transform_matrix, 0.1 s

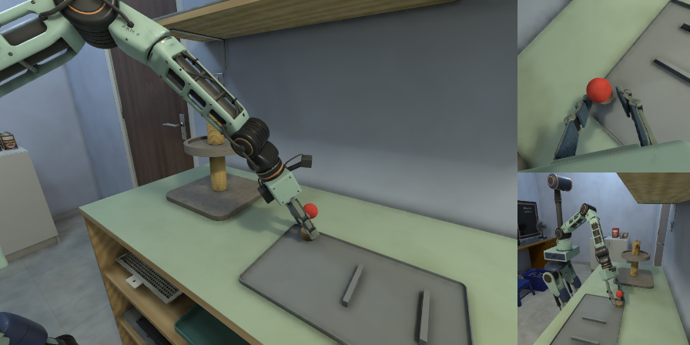R 598 -420 888, 42 -31 -86, -60 -80 0, 58. Base. Camera 96 -641 1232, 75 56 -35, 59 -80 -1
matrix: 0.686 -0.595 0.419 0.598 -0.511 -0.804 -0.305 -0.420 0.518 -0.005 -0.855 0.888; gripper: 0.058
base: 0.000 0.000 0.000

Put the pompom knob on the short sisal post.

matrix: 0.683 -0.595 0.424 0.602 -0.509 -0.804 -0.308 -0.424 0.524 -0.006 -0.852 0.879
